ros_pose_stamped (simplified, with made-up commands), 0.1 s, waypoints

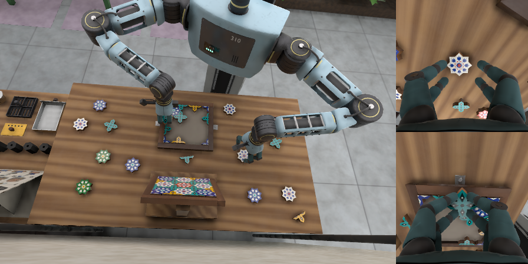R 360 -117 59, -1 -1 -100, -88 -47 1, 12, tips 19 -14 130, 19 15 130, -19 15 130, -19 -13 131. L 339 249 58, 0 -1 -100, -66 -75 1, 52, tips 19 35 131, 19 -34 131, -19 -35 131, -19 34 131. Base. Camera 733 147 897, -41 -12 -91, -44 89 8
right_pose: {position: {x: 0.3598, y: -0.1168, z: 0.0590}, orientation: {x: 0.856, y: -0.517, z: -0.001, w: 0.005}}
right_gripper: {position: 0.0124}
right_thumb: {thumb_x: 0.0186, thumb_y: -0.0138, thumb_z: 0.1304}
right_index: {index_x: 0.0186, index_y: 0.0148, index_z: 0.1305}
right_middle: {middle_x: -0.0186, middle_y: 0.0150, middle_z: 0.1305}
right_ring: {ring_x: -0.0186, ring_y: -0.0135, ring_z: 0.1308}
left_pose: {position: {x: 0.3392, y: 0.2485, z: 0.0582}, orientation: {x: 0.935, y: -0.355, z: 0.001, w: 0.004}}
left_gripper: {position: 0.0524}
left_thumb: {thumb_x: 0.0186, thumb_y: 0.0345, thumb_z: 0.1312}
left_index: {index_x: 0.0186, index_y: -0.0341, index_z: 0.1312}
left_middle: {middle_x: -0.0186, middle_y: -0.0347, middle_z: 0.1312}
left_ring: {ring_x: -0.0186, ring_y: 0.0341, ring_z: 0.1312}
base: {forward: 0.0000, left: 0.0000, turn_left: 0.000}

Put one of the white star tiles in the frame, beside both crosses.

right_pose: {position: {x: 0.3680, y: -0.0479, z: 0.0530}, orientation: {x: 0.842, y: -0.539, z: -0.001, w: 0.000}}
right_gripper: {position: 0.0000}
right_thumb: {thumb_x: 0.0186, thumb_y: -0.0049, thumb_z: 0.1271}
right_index: {index_x: 0.0186, index_y: 0.0008, index_z: 0.1250}
right_middle: {middle_x: -0.0186, middle_y: -0.0007, middle_z: 0.1240}
right_ring: {ring_x: -0.0186, ring_y: 0.0030, ring_z: 0.1241}
left_pose: {position: {x: 0.3419, y: 0.2566, z: 0.0502}, orientation: {x: 0.937, y: -0.350, z: 0.001, w: 0.002}}
left_gripper: {position: 0.0526}
left_thumb: {thumb_x: 0.0186, thumb_y: 0.0347, thumb_z: 0.1312}
left_index: {index_x: 0.0186, index_y: -0.0351, index_z: 0.1312}
left_middle: {middle_x: -0.0186, middle_y: -0.0351, middle_z: 0.1312}
left_ring: {ring_x: -0.0186, ring_y: 0.0341, ring_z: 0.1310}
base: {forward: 0.0000, left: -0.0001, turn_left: 0.000}
